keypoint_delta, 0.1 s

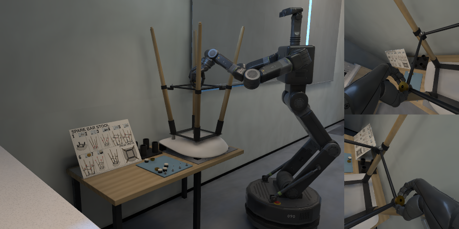R 181 220 2288, 1 100 3, -100 0 9, 21, tips 15 32 123, 24 67 125, 6 68 125, -10 40 64, -21 39 58. L 169 219 1943, 1 100 -5, 100 -1 1, 22, tips 16 -30 123, 24 -67 125, 6 -67 124, -9 -41 64, -21 -39 58. Base. Camera 1266, 0 21 98, 100 0 0

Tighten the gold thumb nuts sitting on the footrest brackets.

R499499500480501488519500510t503526490i498486496m500485494r500500499l501499499 L500499499481500489518500515t501481494i499511497m500508497r500500499l501499498 B500500500
